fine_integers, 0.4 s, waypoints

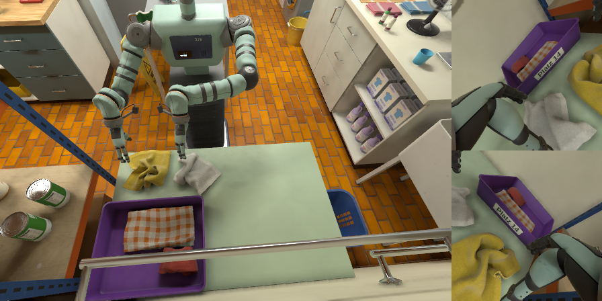R 576 -271 1000, -4 0 -100, 100 0 -4, 81, tips 13 -9 103, 18 88 104, 3 89 105. L 577 -54 1000, -4 1 -100, -100 0 4, 81, tips 13 9 104, 18 -88 105, 3 -89 105. Base. Camera 1024 79 1716, -50 5 -86, 8 100 1
57629,-27066,100022,-21993,-22039,408,8060,1261,-933,10337,1799,8837,10449,297,8885,10537,57697,-5372,99974,22003,-22041,-554,8060,1250,927,10360,1805,-8753,10480,338,-8871,10546,0,0,0

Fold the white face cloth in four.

53910,-15092,97123,-21977,-21986,491,8044,1258,-948,10420,1795,8855,10479,300,8906,10534,59716,6512,94238,16168,-26622,-671,8043,1235,947,10416,1801,-8776,10506,340,-8892,10543,0,0,0
